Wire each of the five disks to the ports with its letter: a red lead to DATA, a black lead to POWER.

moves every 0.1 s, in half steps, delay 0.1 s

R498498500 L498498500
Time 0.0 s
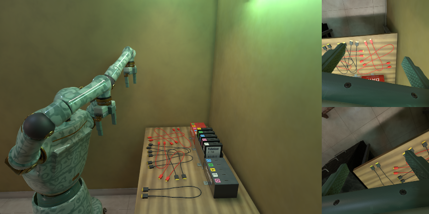C520 R433600445499600500529500596110e394565387 L445573563499600500529500596110e418555508

R498496500 L498496502
R496488501e494488503 L496488501e496490501
R496476501e487474506 L494478501e494480503
R494464503500500498500e483462508 L492466501500500498500e489470505
R494458501e482458510 L494458501e487462508
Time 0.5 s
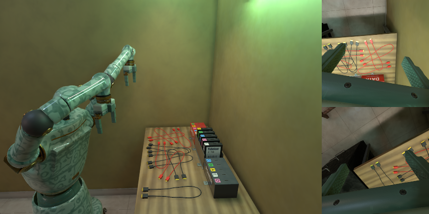C520 R432596445499600500529500596110e392563388 L445569563499600500529500596110e416553509

R498450502e482452514 L498450502e480454513
R498444500e479448517 L498446502e477450517
R498450500e482452514 L498450502e482454514
R498456500e484456512 L498456500e487458508
R500460500498500498500e486456512 L500458498498500498500e487458508
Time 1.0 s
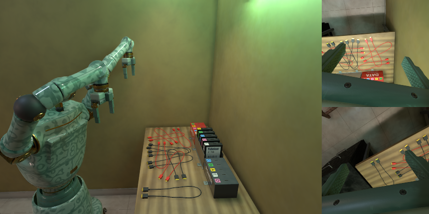C520 R432583445499600500529500596110e387550391 L444557564500600500529500596110e411541512

R498458500e486456512 L498456500e484458510
R498458502e486458512 L498458502e487458508
R498456500e486456512 L498456502e487458508
R500454500e486456512 L500454500e486456510
R500452500e486454514 L500452500e484454512
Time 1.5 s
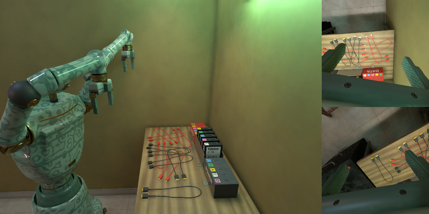C520 R432572445500600500529500596110e383539395 L444545564500600499529501596110e408530514

R498456500e486456512 L498456500e487458508
R498460500e488460510 L498460500e491460507
R500460500e490460513 L500460500e489460509
R500460500e490460513 L502460500e489460509
R500458500e490460513 L500458500e491460509
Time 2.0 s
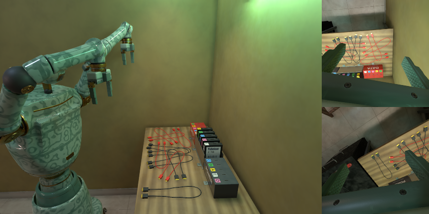C520 R432561445500600500529500596110e380527398 L444534563500600499529501596110e404519517

R500458500500500500500e490458513 L500456500e491458509
R500456500e490456513 L500456500e488456510
R500456500e490456513 L500456500e490456511
R500456500e490458513 L500456500502500500500e490458511
R500460500502500500500e492460511 L500460500e493460509
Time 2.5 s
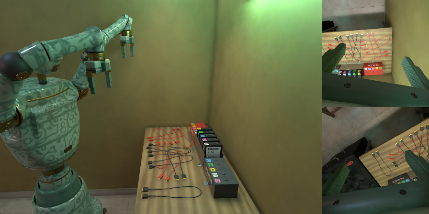C520 R432551445500600500529500596110e377516401 L444524563500600499529501596110e401507520

R500462498e492462511 L502462498e493462509
R502464498e494464511 L502464498e495462509
R500470500e497466508 L500468500e499466504
R500478500e499472504 L500478500500500502500e505474497
R502488498500500500500e500484502 L502488498e505486497
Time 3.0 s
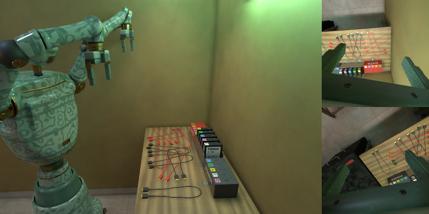C520 R432541445499600500529500596110e376507404 L445514563500600500529500596110e400498522

R502496498
hold
hold
hold
hold
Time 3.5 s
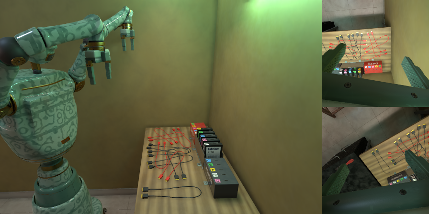C520 R433541445499600501529500596110e376505404 L446514563499600500529500596110e400496521

hold
B502500500
B503500499
B505500498
B507500498
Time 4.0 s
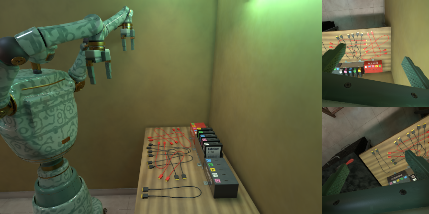C520 R433541444499600501529500596110e376505404 L446514563499600500529500596110e401496521

B509500498
R500500500 L500500500 B510500497
B512500497
B513500496
B515500496
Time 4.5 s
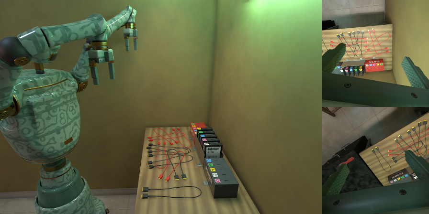C520 R438541442499600501530500596110e380505402 L452514560499600500530500595110e406496519

B516500495
B518500495
B519500495
B521500495
B522500494
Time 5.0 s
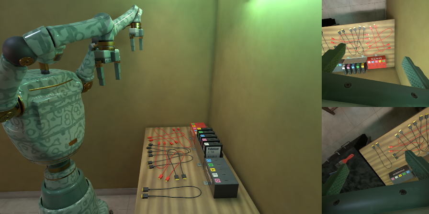C520 R445541438499600501531500595110e387505399 L461514556499600500531500595110e415496515

B523500493
B523500493
B524500493
B526500493
B527500493
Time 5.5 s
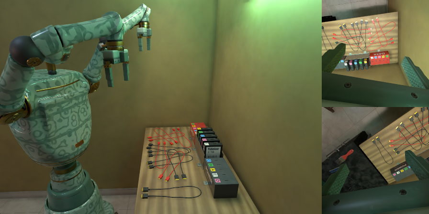C520 R455541431499600501533500594110e396505394 L474514549499600500534500594110e427496509

B527500493
B528499492
B529499492
B529500492
B529500492
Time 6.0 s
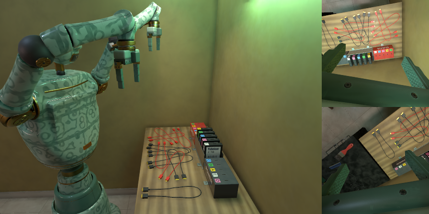C520 R469541422499600501536500593110e408505387 L491514539499600500536500593110e441496502

B529500492
B530500492
B530500491
B530500491
B529500492
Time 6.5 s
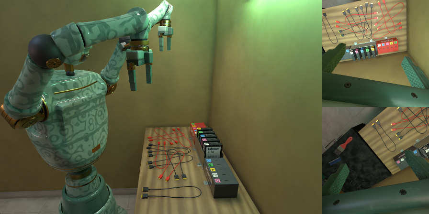C520 R482541413499600501539500592110e419505380 L508514530499600500539500592110e457496494

B529500492
B529500492
B528500492
B527499493
B527499493
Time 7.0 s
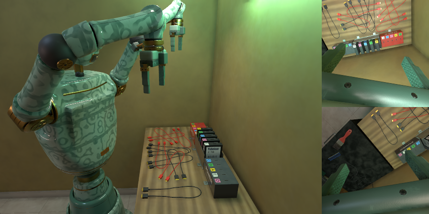C520 R494541404499600501542500591110e431505373 L523514520499600500542500591110e472496486

B527500493
B526500492
B524500493
B523500494
B522500494
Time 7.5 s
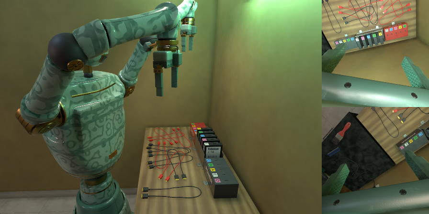C520 R505541396499600501544500590110e441505366 L537514511499600500544500590110e485496477

B522500494
B520500494
B519500495
B517500495
B516500496
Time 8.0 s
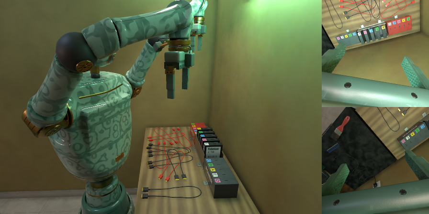C520 R513541389499600501546500589110e449505360 L548514503499600500546500589110e495496471

B514500496
B513500496
B511500496
B510500497
B508500498
